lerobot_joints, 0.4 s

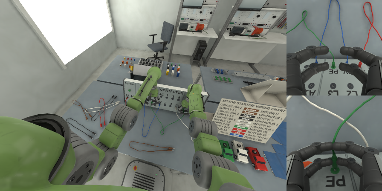R joints 2 32 30 27 137 123 47, 596 -216 926, -18 0 -98, 3 100 -1, 0, tips 18 -8 130, 18 4 128, -18 11 132, -18 -11 132. L joints -14 12 76 15 62 -147 -16, 533 74 1057, -17 0 -99, 0 100 0, 19, tips 18 17 131, 18 -18 131, -18 -18 131, -18 17 130. Torso joints 821. Base. Head 14 50. Camera 108 19 1663, 62 16 -77, 25 -97 0
{"right_j1.pos": 1.8, "right_j2.pos": 32.3, "right_j3.pos": 29.5, "right_j4.pos": 26.9, "right_j5.pos": 136.9, "right_j6.pos": 122.9, "right_j7.pos": 47.2, "right_grip.pos": 0, "right_thumb_x.pos": 18.4, "right_thumb_y.pos": -7.6, "right_thumb_z.pos": 130.3, "right_index_x.pos": 18.4, "right_index_y.pos": 4.2, "right_index_z.pos": 128.4, "right_middle_x.pos": -18.4, "right_middle_y.pos": 10.9, "right_middle_z.pos": 131.9, "right_ring_x.pos": -18.4, "right_ring_y.pos": -10.9, "right_ring_z.pos": 131.7, "left_j1.pos": -14.1, "left_j2.pos": 11.8, "left_j3.pos": 76.5, "left_j4.pos": 14.6, "left_j5.pos": 62.0, "left_j6.pos": -147.4, "left_j7.pos": -15.7, "left_grip.pos": 15, "left_thumb_x.pos": 18.1, "left_thumb_y.pos": 17.2, "left_thumb_z.pos": 130.8, "left_index_x.pos": 18.4, "left_index_y.pos": -17.6, "left_index_z.pos": 130.6, "left_middle_x.pos": -18.4, "left_middle_y.pos": -17.6, "left_middle_z.pos": 130.5, "left_ring_x.pos": -18.4, "left_ring_y.pos": 17.4, "left_ring_z.pos": 130.4, "t1.pos": 820.7, "forward.pos": 0.0, "left.pos": 0.0, "turn_left.pos": 0.0, "pan.pos": 14.5, "tilt.pos": 50.2}

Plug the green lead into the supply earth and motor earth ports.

{"right_j1.pos": 1.7, "right_j2.pos": 39.9, "right_j3.pos": 21.8, "right_j4.pos": 24.2, "right_j5.pos": 139.6, "right_j6.pos": 118.2, "right_j7.pos": 49.9, "right_grip.pos": 0, "right_thumb_x.pos": 18.4, "right_thumb_y.pos": -0.3, "right_thumb_z.pos": 125.0, "right_index_x.pos": 18.4, "right_index_y.pos": -6.6, "right_index_z.pos": 121.9, "right_middle_x.pos": -18.4, "right_middle_y.pos": -7.9, "right_middle_z.pos": 120.6, "right_ring_x.pos": -18.4, "right_ring_y.pos": 8.1, "right_ring_z.pos": 120.3, "left_j1.pos": -14.0, "left_j2.pos": 12.6, "left_j3.pos": 75.6, "left_j4.pos": 14.5, "left_j5.pos": 61.9, "left_j6.pos": -147.2, "left_j7.pos": -15.9, "left_grip.pos": 15, "left_thumb_x.pos": 18.1, "left_thumb_y.pos": 17.1, "left_thumb_z.pos": 130.8, "left_index_x.pos": 18.4, "left_index_y.pos": -18.1, "left_index_z.pos": 130.3, "left_middle_x.pos": -18.4, "left_middle_y.pos": -17.5, "left_middle_z.pos": 130.6, "left_ring_x.pos": -18.4, "left_ring_y.pos": 18.0, "left_ring_z.pos": 130.5, "t1.pos": 820.6, "forward.pos": -0.1, "left.pos": 0.0, "turn_left.pos": 0.0, "pan.pos": 14.5, "tilt.pos": 50.2}
